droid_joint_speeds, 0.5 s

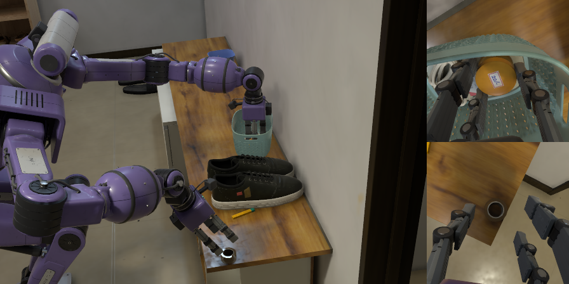R joints 26 98 2 121 64 -46 -144, 630 -333 508, 48 13 -87, 26 -97 0, 62. L joints 113 48 -58 45 74 -85 6, 850 211 459, 0 0 -100, -25 -97 0, 47. Torso joints 59. Camera 510 -1482 1485, 9 86 -51, 99 -15 -7

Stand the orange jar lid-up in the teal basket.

[0.46, -0.25, -0.47, -0.13, -0.16, -0.09, -0.07, 0.51, 0.00, 0.00, 0.00, 0.00, 0.00, 0.00, 0.00, 0.55, 0.000]
